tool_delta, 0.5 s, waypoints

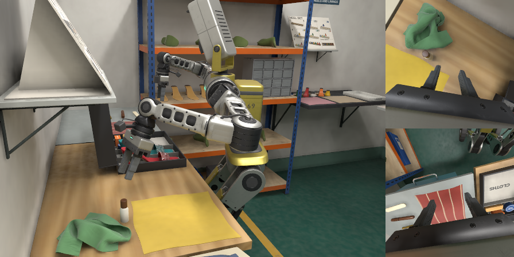R -165 349 1668, -9 99 -4, 30 -1 -95, 70. L -193 416 870, -35 91 -23, -54 0 84, 44. Base. Camera 531, 1 30 95, 100 -2 0

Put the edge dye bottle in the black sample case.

R500500500 L527427521500501500500 B500500500
